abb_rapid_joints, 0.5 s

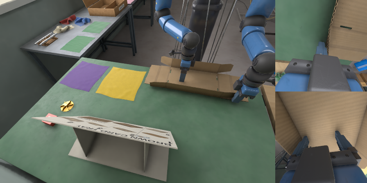R joints -37 -16 109 0 -94 -52, 277 -62 15, -1 0 -100, 100 -1 -1, 93. L joints -2 -2 98 0 -97 -88, 420 202 28, 0 0 -100, -100 1 0, 0. Torso joints 751. Base. Camera 911 -94 578, -59 -27 -76, -32 94 -9
T_ROB_R: MoveAbsJ [-37.3,-16.1,109.4,0.4,-93.8,-51.9], vmax, fine, tool0;
T_ROB_R: g_MoveTo 92.9;
T_ROB_L: MoveAbsJ [-2.2,-2.0,98.5,0.0,-96.6,-88.2], vmax, fine, tool0;
T_ROB_L: g_MoveTo 0.0;
Set_torso [750.8];
Set_base [0.0,0.0,0.0];

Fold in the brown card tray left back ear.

T_ROB_R: MoveAbsJ [-35.5,-14.3,105.1,2.5,-94.5,-53.7], vmax, fine, tool0;
T_ROB_R: g_MoveTo 94.0;
T_ROB_L: MoveAbsJ [-7.3,-9.8,106.1,0.1,-96.9,-83.1], vmax, fine, tool0;
Set_torso [749.5];
Set_base [-0.1,0.1,0.0];
